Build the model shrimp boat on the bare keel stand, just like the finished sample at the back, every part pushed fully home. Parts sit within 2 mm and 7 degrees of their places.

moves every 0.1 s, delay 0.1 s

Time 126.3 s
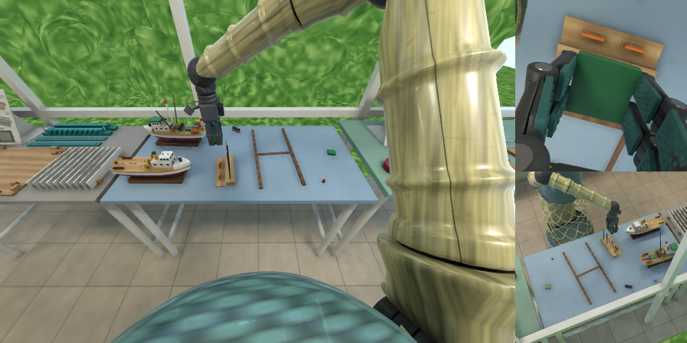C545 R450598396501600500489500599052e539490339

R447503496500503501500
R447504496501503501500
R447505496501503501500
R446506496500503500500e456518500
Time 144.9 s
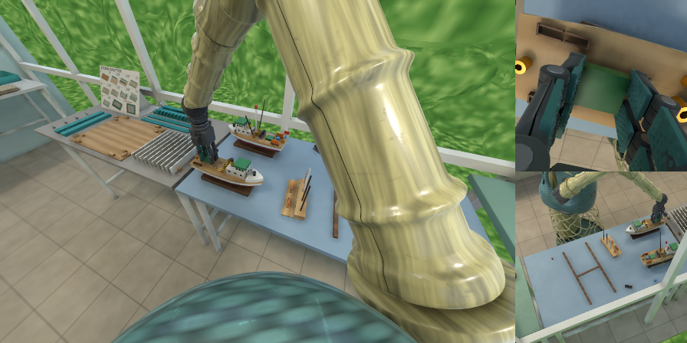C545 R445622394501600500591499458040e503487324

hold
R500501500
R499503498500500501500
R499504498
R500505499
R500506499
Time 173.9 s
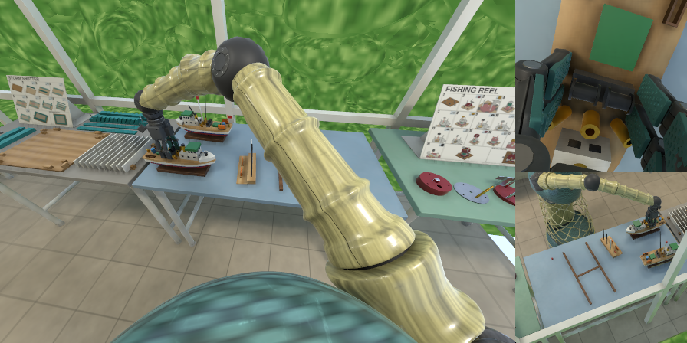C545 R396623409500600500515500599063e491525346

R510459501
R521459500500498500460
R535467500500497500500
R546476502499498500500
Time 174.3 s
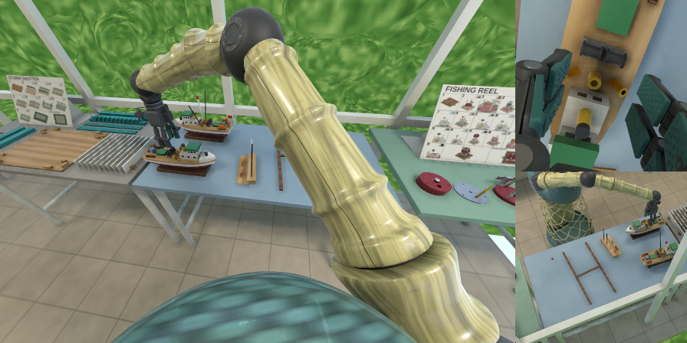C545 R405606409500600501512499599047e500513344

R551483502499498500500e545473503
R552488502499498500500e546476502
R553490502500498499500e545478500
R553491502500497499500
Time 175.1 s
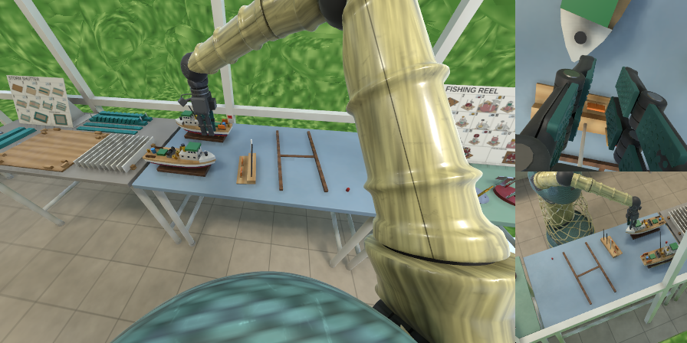C545 R452597410500600500505500600023e540493342

R553496502500498500500e545492496
R554499502500498500500e544494494
R553503501499498499500e541497495
R550507502499498499500e538499496
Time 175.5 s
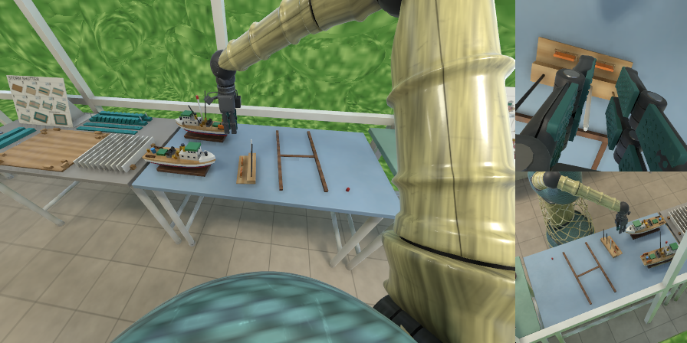C545 R473596411499600500502500600023e555491340

R537516501e526503500
R522521500500499499500e513506503
R509515501
hold
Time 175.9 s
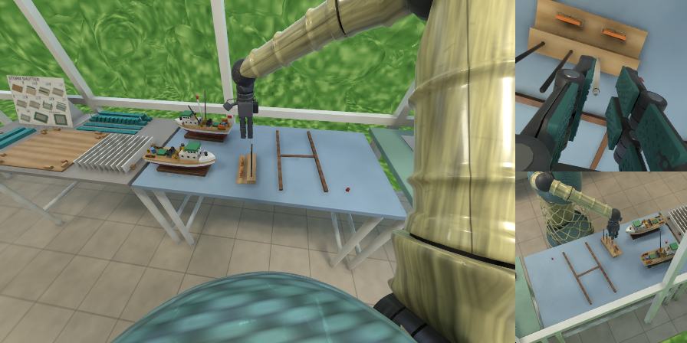C545 R487603411500600500500500600023e568492340

hold
hold
R500511500
R500522499
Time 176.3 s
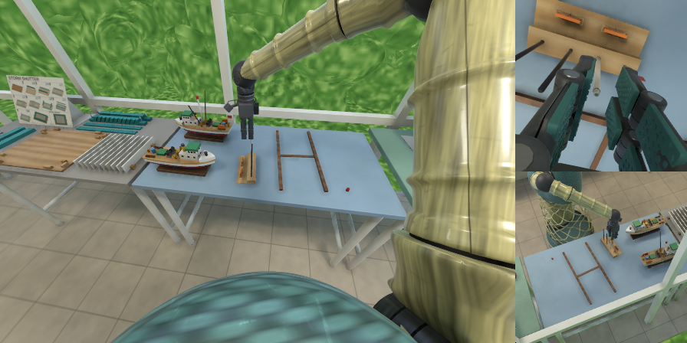C545 R487605411500600500500500600023e568493341

R500529499
R500530500
R500530500
R500529499e496512510
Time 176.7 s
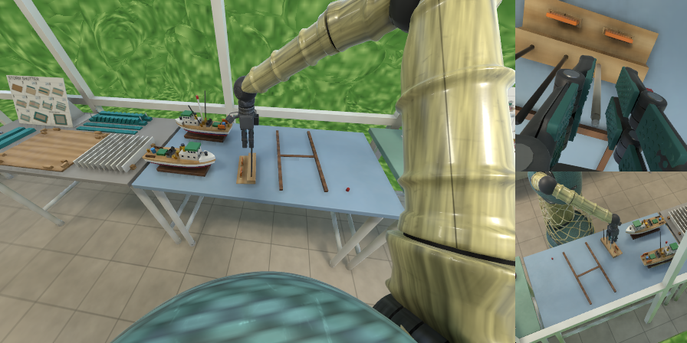C545 R487618411500600500500500600023e565497345

R500523499e497510508
R500516500e497507506
R500507500e499503503
Re500501501
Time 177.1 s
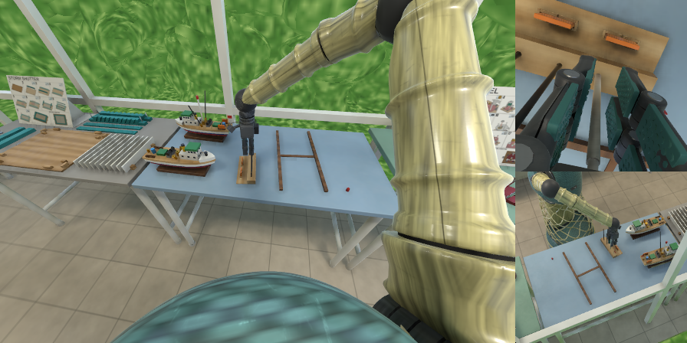C545 R487626411500600500500500600023e564501348

hold
R500500500500500500477
hold
hold
hold
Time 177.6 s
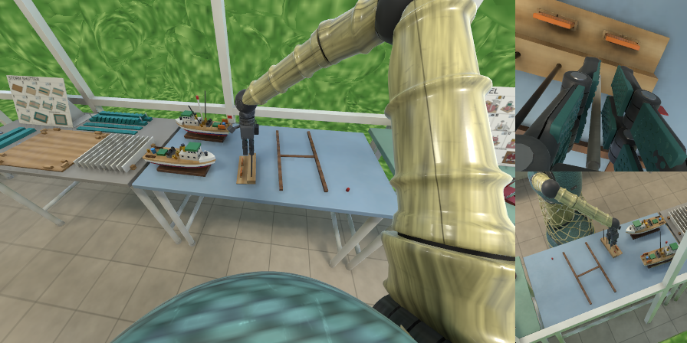C545 R487626411500600500500500600007e564501348

hold
hold
R499484499
R499468499
R497457499500498500500
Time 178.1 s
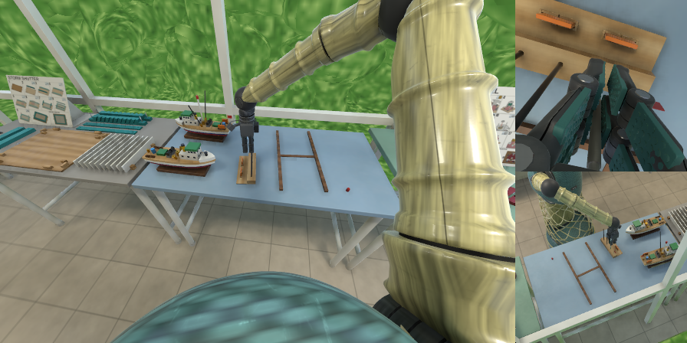C545 R487619411500600500500500600007e565498345

R491454499500496500500e505486488
R480455499500496500500e496488491
R469459498500496499500e484491494
R459466498500495499500e475494497
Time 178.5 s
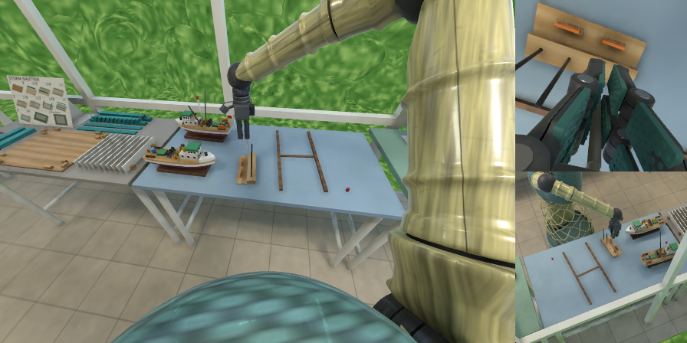C545 R479600411500600500494500600007e563492341

R453473497500494500500
R451478497500494501500
R450481497500495501500
R449483497500495500500
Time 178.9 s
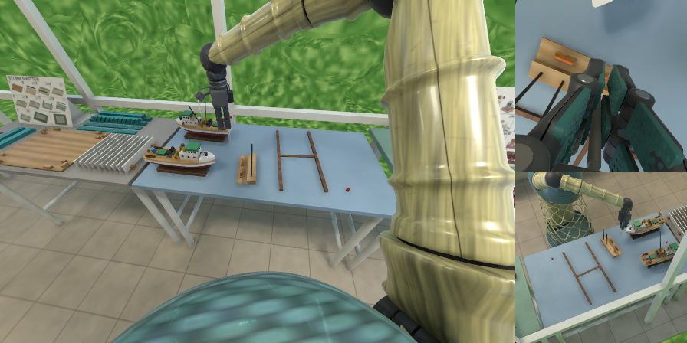C545 R461590410500600500486500599007e552491341

R448485497500494500500e463507503
R447487496500494501500e463510504
R448489497500495501500e461511502
R448491497500495500500e458513501
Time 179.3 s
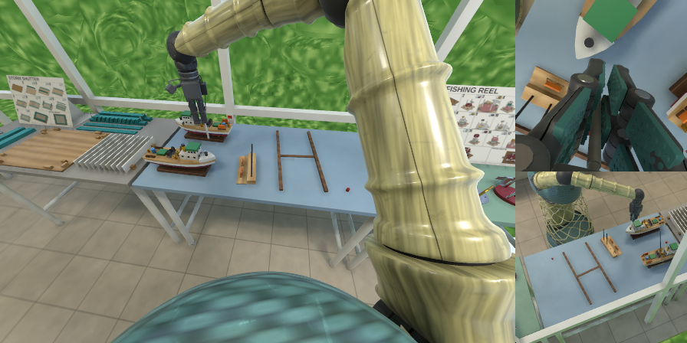C545 R435583408500600499477501597007e531495342

R446494496501494500500e457515501
R446500496501495501500
R449507497500495501500
R456520497500495501500
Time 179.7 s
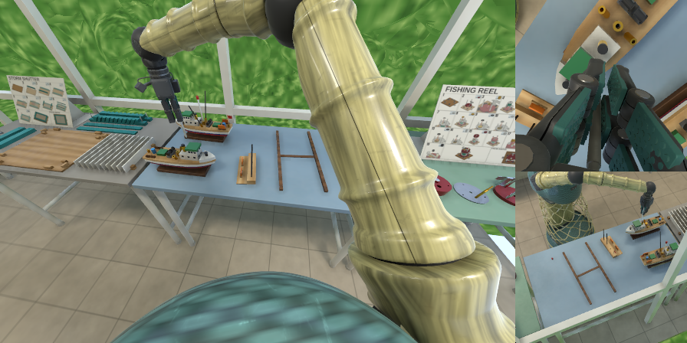C545 R412583407500600499469501595007e511504343

R465533498501496500500
R480537499501497500500
R492533499501497501500
R500519500
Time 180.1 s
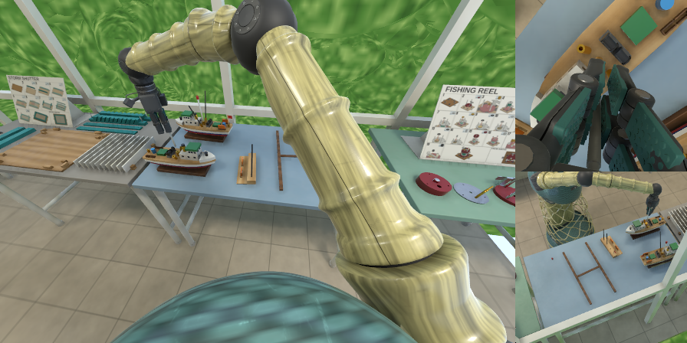C545 R401596406501600500464501593007e501512344

hold
hold
hold
R501503500
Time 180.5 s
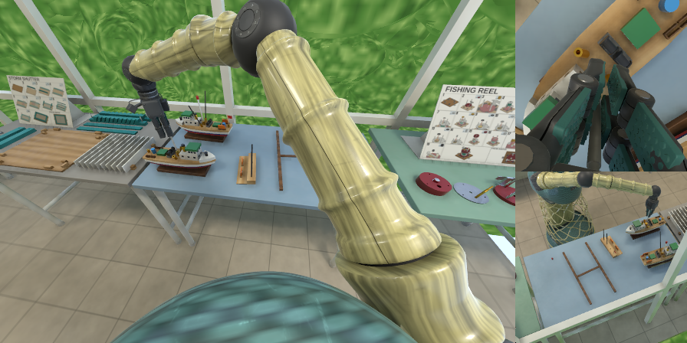C545 R401599406500600500463500593007e501513345

R501506500
R501507500499500500500
R500506500e501506504
R500507500e500505503
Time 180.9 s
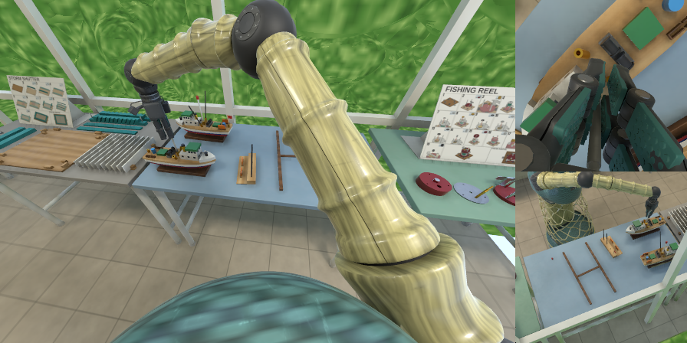C545 R402602406500600499463501593007e501515346

R500508500e499504502
R500509499e499504502
R500509499e499503502
R500508500e499503502
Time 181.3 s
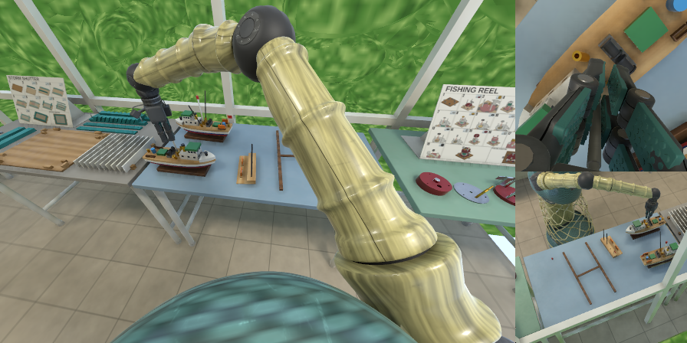C545 R402605406500600499463501593007e501516347

R500506500e499503502
R500504499e500502501
hold
hold
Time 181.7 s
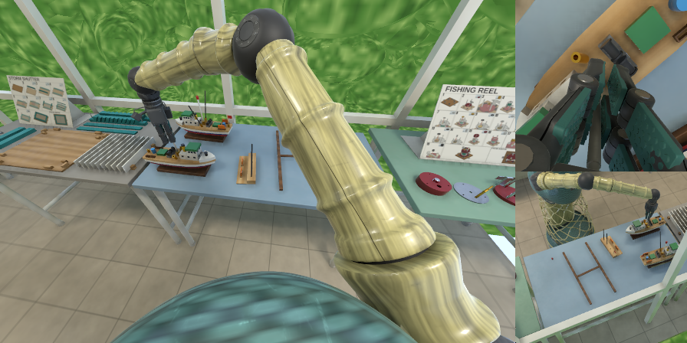C545 R401606406500600500463500593007e501517347

R500502500
R500500500500500500510
R500500500500500500509
R500500499
hold
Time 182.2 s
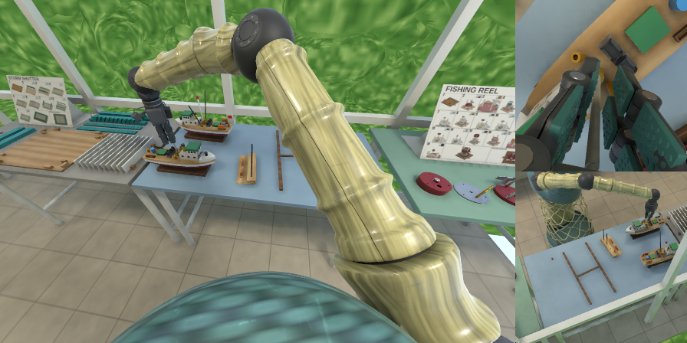C545 R402606406500600500463500593016e501517347

R500496500
R500479500
R500461500
R500451500
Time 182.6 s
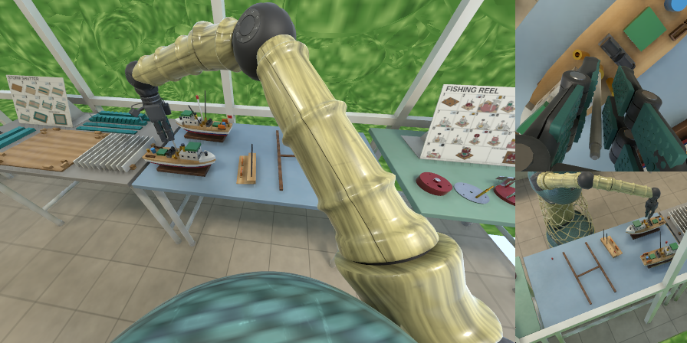C545 R402600406500600499463501593016e501515346

R503453499
R520466496500502499500e521478495
R539478494500504500500
R550487492500505500500
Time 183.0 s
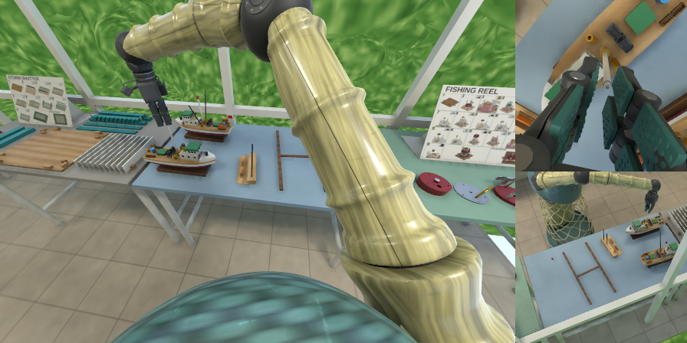C545 R408583405500600500465500594016e506506342

R554494491499506500512
R553499490499506500500
R554501491499506499500e548479494
R555501491499507499500e547482493
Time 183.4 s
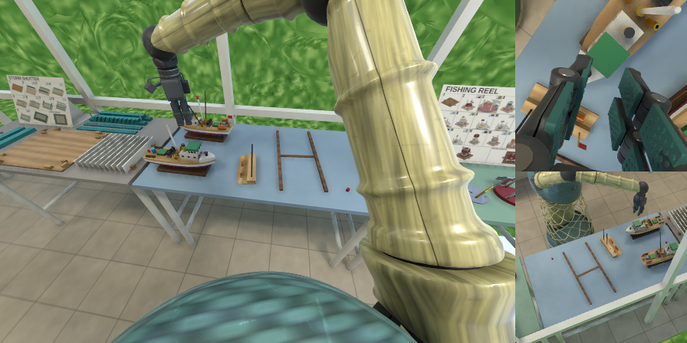C545 R431581401500600500474500596028e527493340

R554501491499507500500e546483491
R554502490500507500500e544484489
R554502490500507499500e543485487
R554502491499508499500e541487487
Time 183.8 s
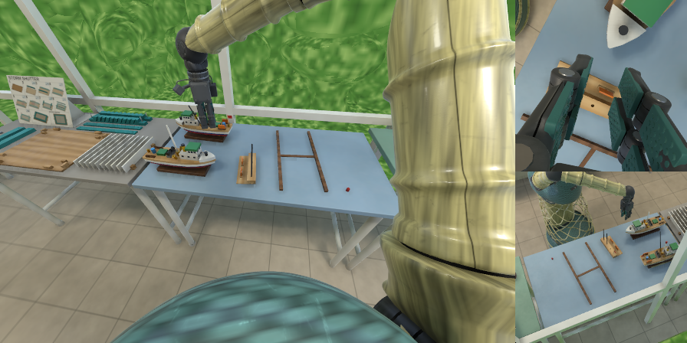C545 R458581396500600501485499599028e553483334

R553503491499508499500e541489486
R553504491499508499500
R553504491500508500500
R554504491500508500500
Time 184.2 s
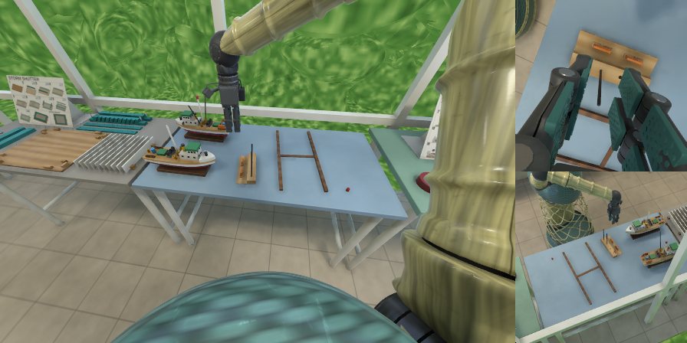C545 R478583393500600500496500600028e566480329

R554504490499508499500e540495483
R553505490499508499500e540498482
R553505491500508499500e538498481
R553505491500508499500e537499480
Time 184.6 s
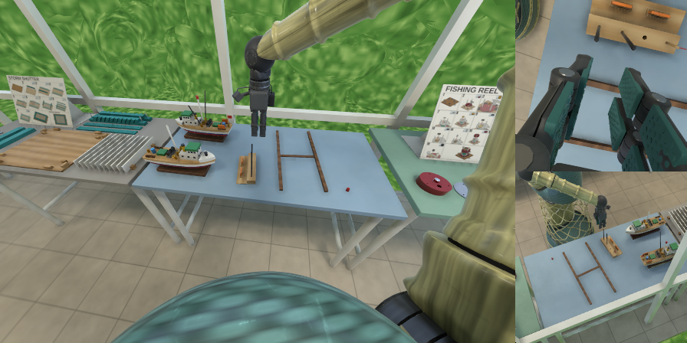C545 R502585388499600500509500600028e585477320

R553506491500508499500
R553507491499508499500
R553507491499508499500
R553508491500508499500e536505478
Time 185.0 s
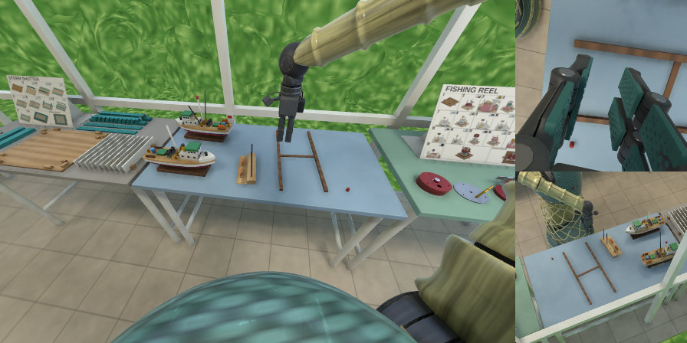C545 R529588384499600500523500597028e606478308

R553509491500508499500e536507478
R552510491500508499500e533507477
R552511492500508499500e531508477
R552513492500508499500e529509478
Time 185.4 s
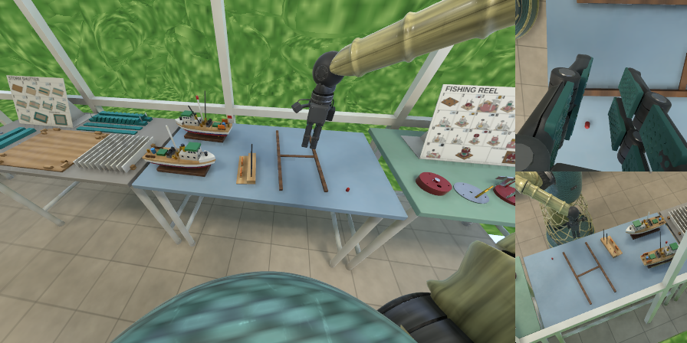C545 R552593380499600500534500594028e622482297

R551515492500508499500e528510479
R550519492500508499500e526512481
R549522492500507499500e524512482
R547526492499507499500e521513486
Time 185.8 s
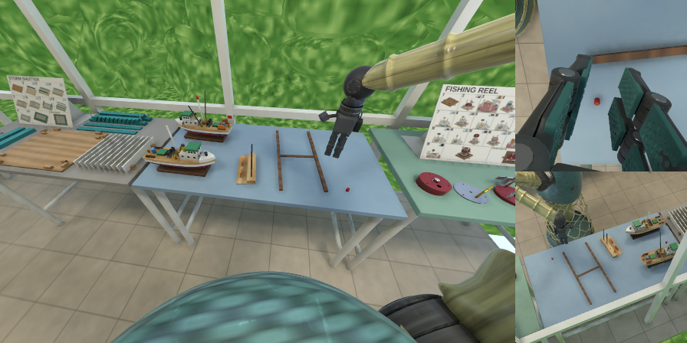C545 R574602376499600500545500589028e635488288

R543530493499507499500e518513491
R537537495500507498500e514513498
R531543496500506498500
R523548497500506499500
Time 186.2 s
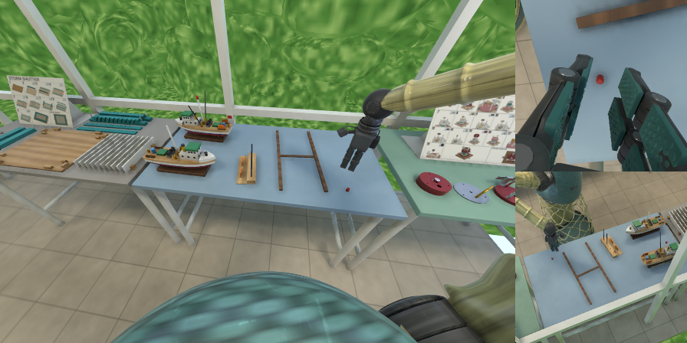C545 R589615373499600500553501585028e641493285

R515550498501506499500e501513520
R508547499501505499500e499513523
R504539499500504499500e496511523
R501522500
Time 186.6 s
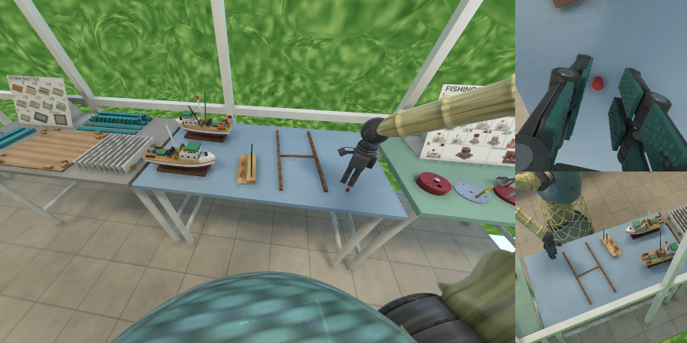C545 R595636372500600500560501580028e643499293

hold
R500498500501500500500
hold
R499501500
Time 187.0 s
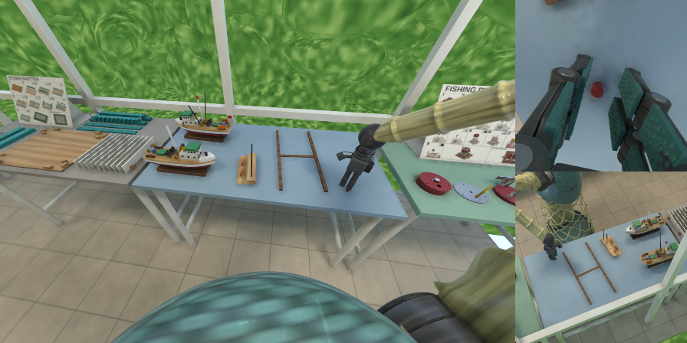C545 R596640372500600500561500579028e642501297

R499509500
R500515499
R500515499
R500512500
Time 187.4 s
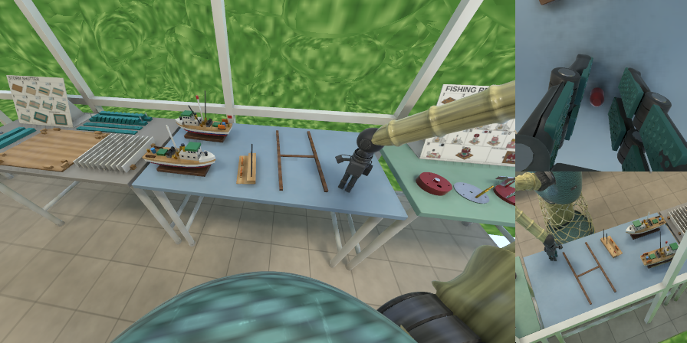C545 R596644372500600500561500579028e641502299

R500506500
hold
hold
R499499500500500500472
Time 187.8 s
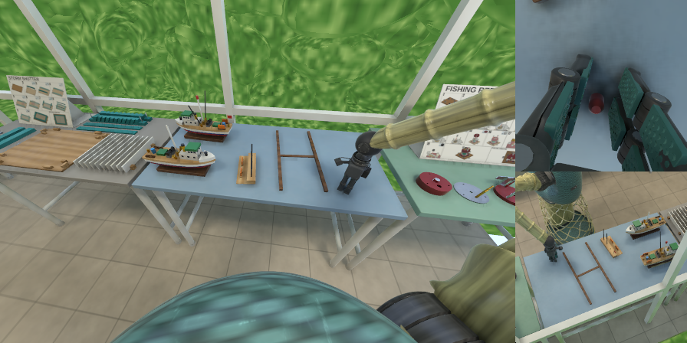C545 R596647372500600500561500579028e641503302

R499500500
hold
hold
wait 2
R498485500500498500500e503496491
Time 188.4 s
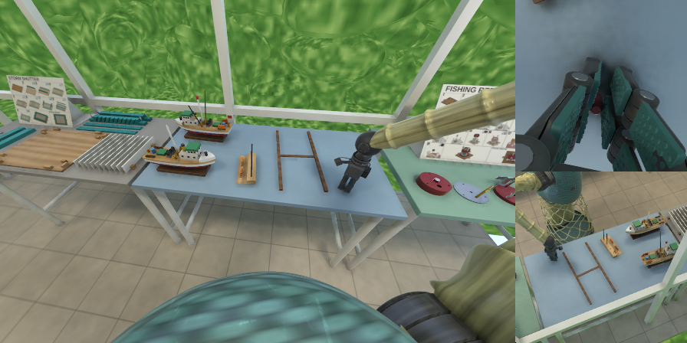C545 R596647372500600500561500579013e641503302

R493469501500496500500e503490483
R482461502500494500500e497486486
R469461504500493499500e490485495
R460466507500493499500
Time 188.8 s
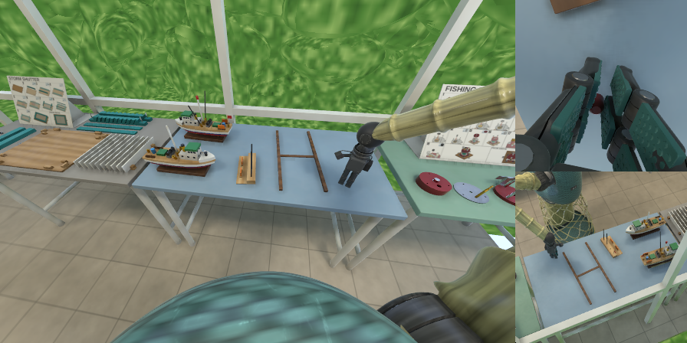C545 R590634373500600501555499584013e639497296

R455472508499492500500
R452476508499492501500e479490515
R451478508500492501500e479492516
R450480508500491501500e477492517
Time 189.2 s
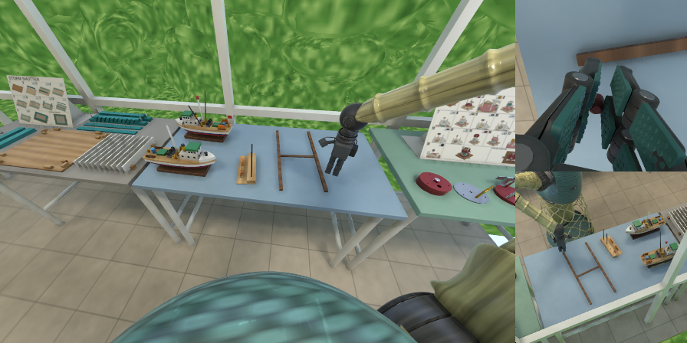C545 R570621376501600500545500589013e629491302

R450481507500490501500e475492518
R449482508500490501500e474492519
R449483509500491501500e473493520
R449484509500491501500e472495519
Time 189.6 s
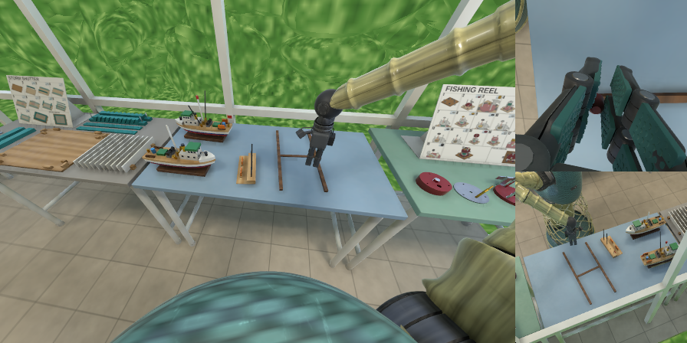C545 R551614379501600500532500595013e619488309

R449484509500490501500e472496518
R449484508500490501500e471496518
R449484508500490501500e470497518
R449484509500489501500e469498518
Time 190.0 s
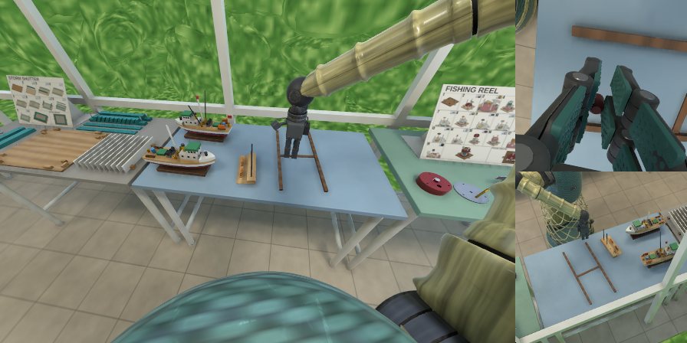C545 R526606384501600500516500599013e602484319

R449485509500489501500e468499518
R449486509500490501500e468500517
R448486508500490501500e467502517
R448485508501490500500e466503516
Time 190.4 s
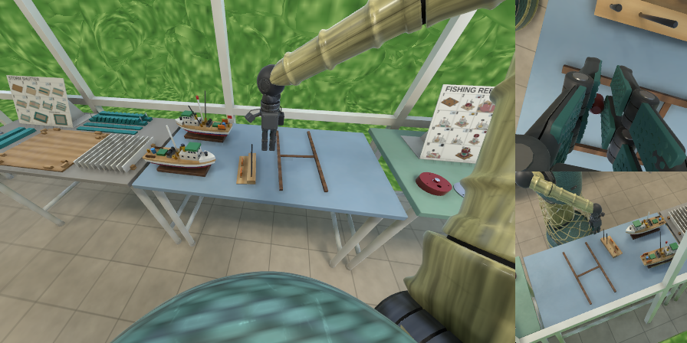C545 R506600387501600500502500600013e591484325

R449486508501490500500e466503515
R449486508500489501500
R448486509500489501500
R449487509500490501500
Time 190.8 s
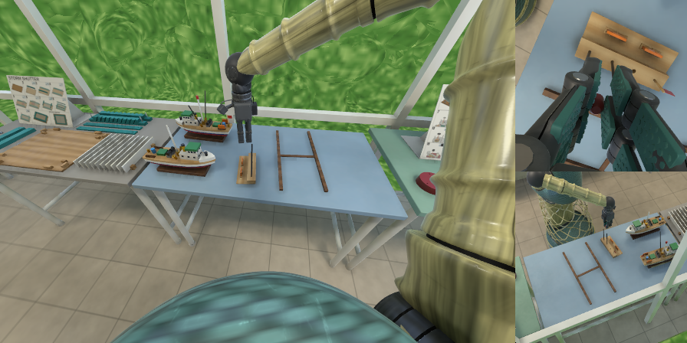C545 R480592391501600500483500599013e570486334

R448487508500491501500
R449487508500491501500e462509512
R449488508501490500500e462511512
R448489508501490500500
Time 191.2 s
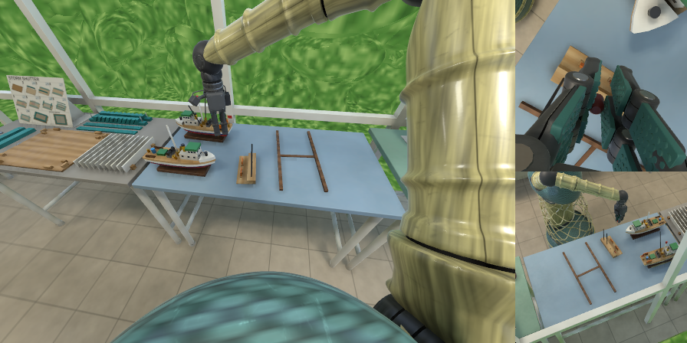C545 R457586395500600499469501595013e553490340

R448489508501491501500
R448489509500491501500
R448490509500491501500
R447492509501492500500e455518506
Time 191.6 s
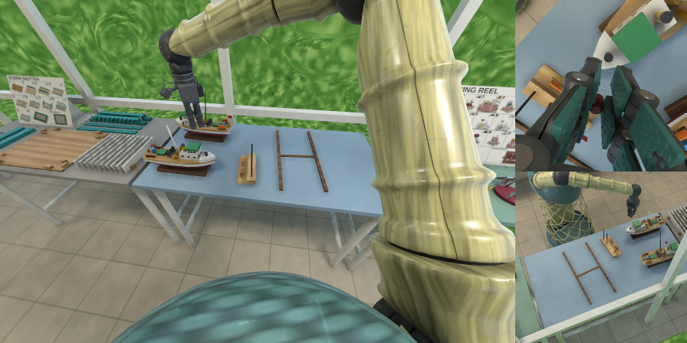C545 R434581399500600499455501589013e533496343

R447494508501492500500e454521505
R448497508501492501500e452523503
R450501508501493501500e452525501
R461509506501495500500
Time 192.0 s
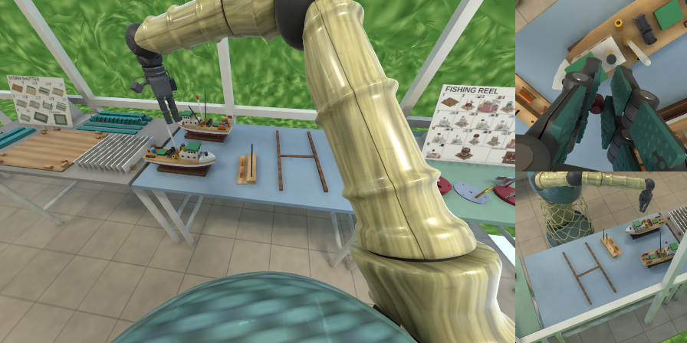C545 R411579403500600499445501583013e511506345

R475516504501496500500
R489512503
hold
R501499500500500501500
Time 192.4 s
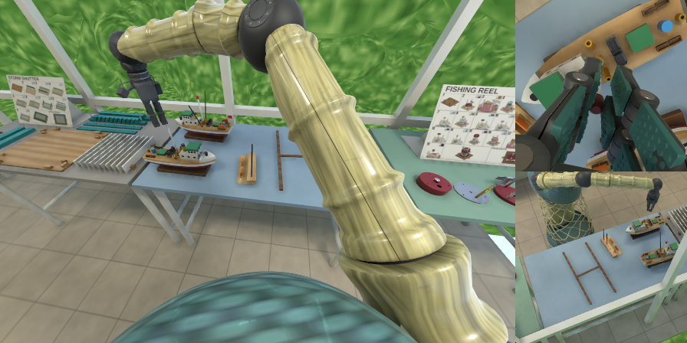C545 R401584405501600500441501580013e504512345

hold
R500501500
R502503501
R503505502
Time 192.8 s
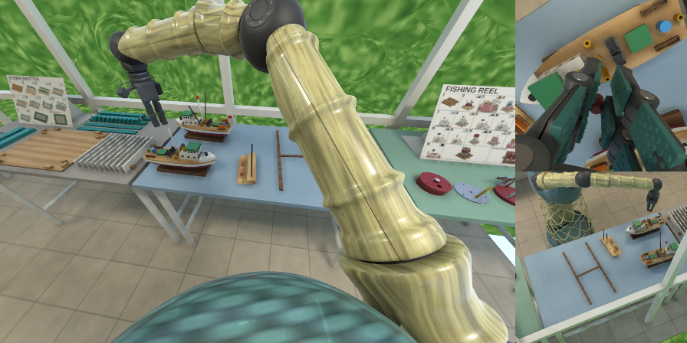C545 R401584405500600500441500580013e505512346

R502506501
R501506500
R500507500
R500508500
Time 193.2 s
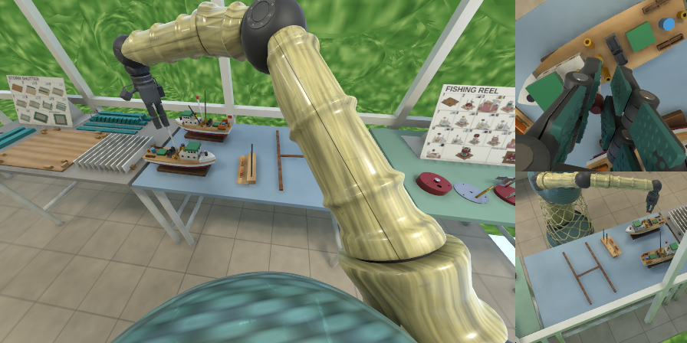C545 R402587405500600500441500580013e505512346

hold
R500503499
hold
hold
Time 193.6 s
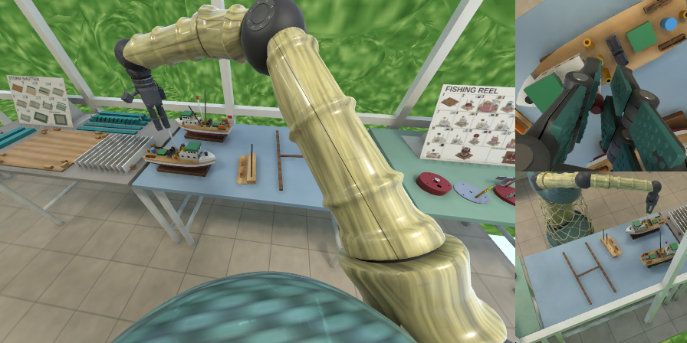C545 R402588405500600500441500581013e505513346

R500501500
R500500500500500500510
R500500500500500500509
hold
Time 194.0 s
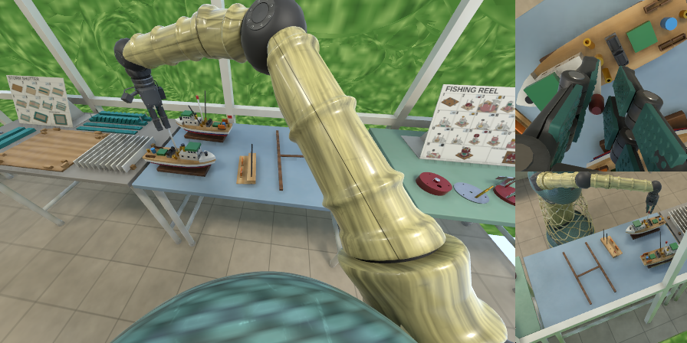C545 R402588405500600500441500581023e505512346

hold
R500498500
R500487500
R502476499
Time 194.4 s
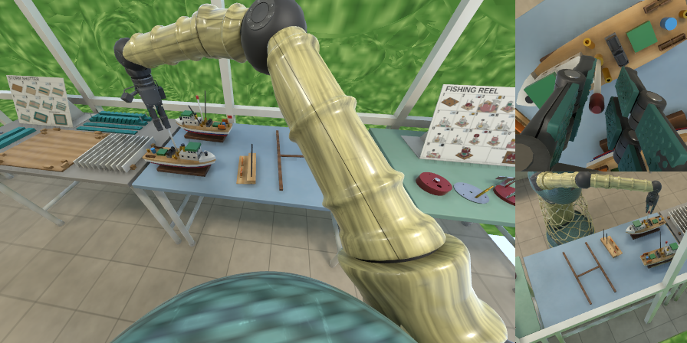C545 R402586405500600500441500580022e505512346

R514475498500501500500
R528480498500502501500e531481500
R541490497500504501500e543480502
R549499496500505500500e548479501
